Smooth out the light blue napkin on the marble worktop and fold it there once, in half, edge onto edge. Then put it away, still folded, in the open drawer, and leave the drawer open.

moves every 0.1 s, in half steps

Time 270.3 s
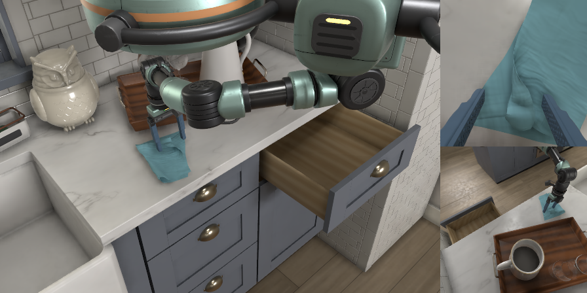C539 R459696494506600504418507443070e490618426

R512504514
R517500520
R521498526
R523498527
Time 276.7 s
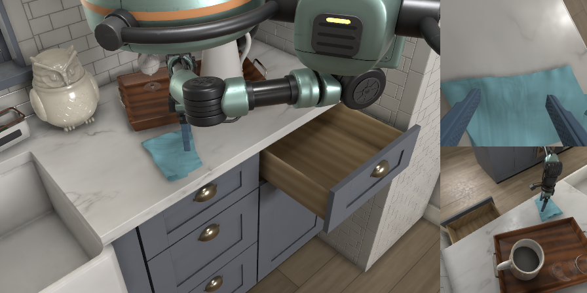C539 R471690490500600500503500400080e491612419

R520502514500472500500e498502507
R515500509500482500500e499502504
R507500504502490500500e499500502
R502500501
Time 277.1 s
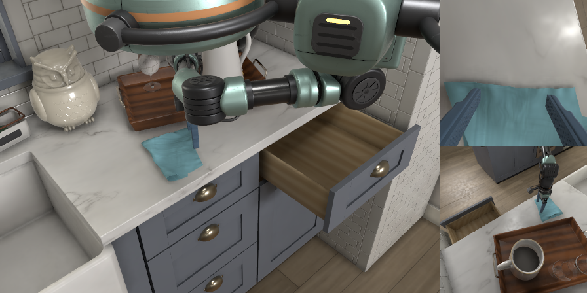C539 R475690492500600500522500402080e490612420

hold
hold
R498516500
R498532499
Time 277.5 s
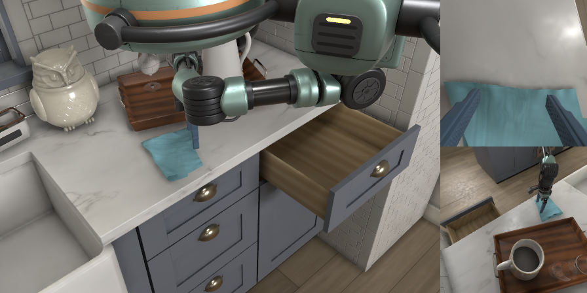C539 R475692492500600500522500403080e490612420

R498534499
R498528500
R498522500
R498514499
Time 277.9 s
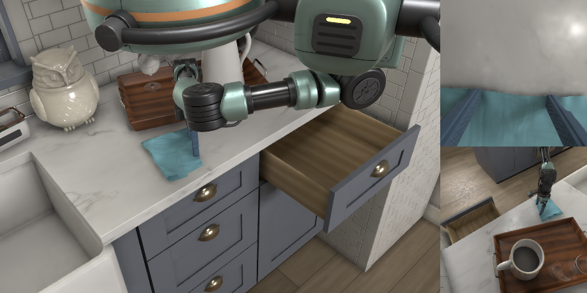C539 R475698492500600500522500403080e491616421

R494506493500504500500
R488504486500506500500
R486504483500508500500
R483504482500508500500
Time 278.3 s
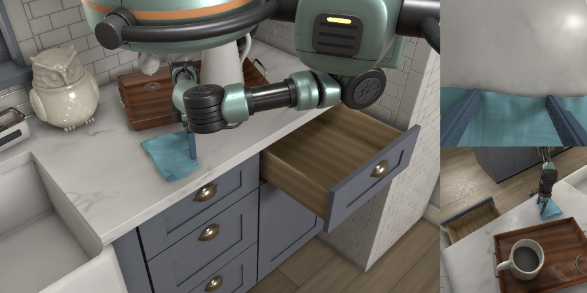C539 R473698490500600500518500402080e491616419

R483504482500508500500
R485504481500508500500
R485504481500508500500
R486500483500506500500e501492494
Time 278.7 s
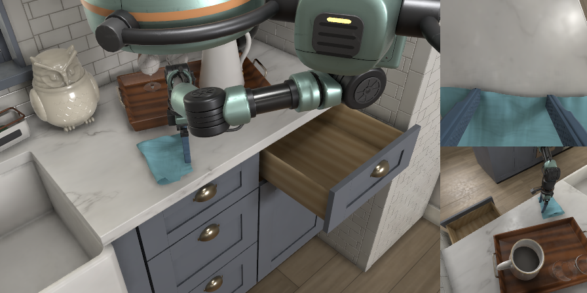C539 R470698486500600500512500401080e491616416

R491480490
R497458497500502500500
R500450500
R500454500
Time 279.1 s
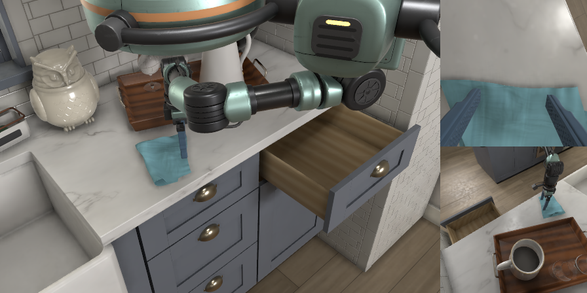C539 R469691485500600500511500401080e492612415

R500472500
hold
hold
hold
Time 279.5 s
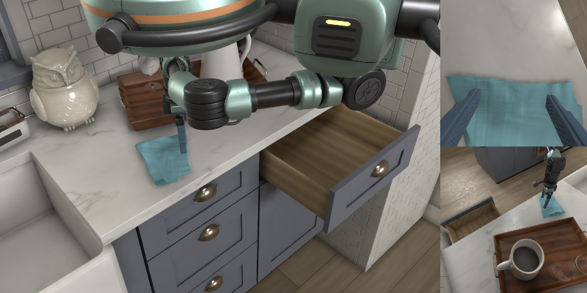C539 R469688485500600500511500401080e492610414

R497500497500508500500
R496502493500518500500
R493502487500528500500
R492502483500534500500e503496489
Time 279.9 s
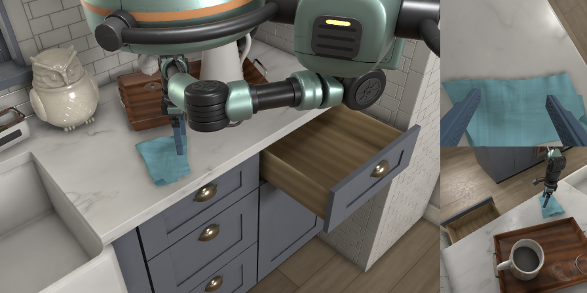C539 R467688483500600500494500400080e492611413

R492504483500536500500e503494489
R492504483500538500500
R492504483500538500500
R491504482498536500500
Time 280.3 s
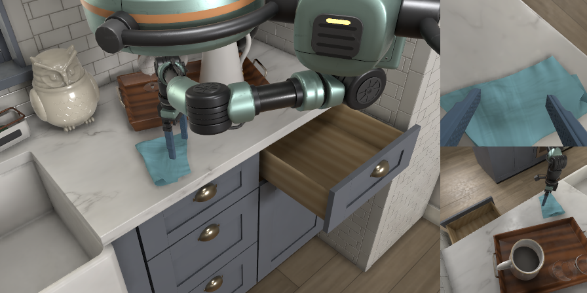C539 R466689479500600500466500406080e493610411

R491504482498536500500
R492504483500536500500
R492502483500536500500
R492502483500536500500e502496493
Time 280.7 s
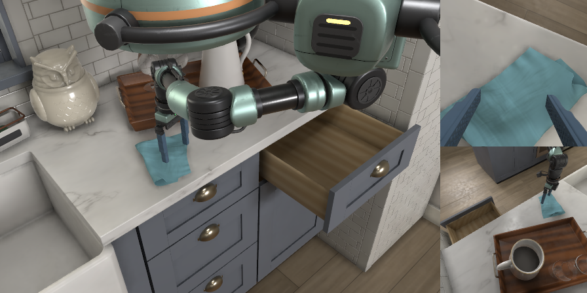C539 R464689475500600500442499419080e494611408

R492504483500536500500e502494493
R492504483500538500500
R493504487500538500500
R493506489500536502500
